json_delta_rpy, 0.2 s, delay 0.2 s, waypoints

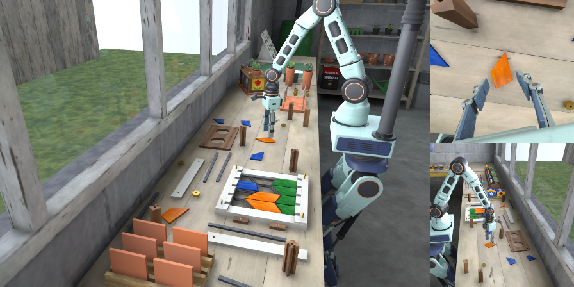R 385 -72 57, 0 0 -100, 41 -91 0, 65. Base. Camera 257 1455 708, 23 -87 -43, -97 -26 1

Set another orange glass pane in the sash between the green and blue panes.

{"arm": {"position": {"x": 0.0, "y": 0.0, "z": -4.0}, "rotation": {"roll": -0.1, "pitch": 0.0, "yaw": 0.0}}, "base": {"forward": -0.3, "left": 0.2, "turn_left": 0.0}}
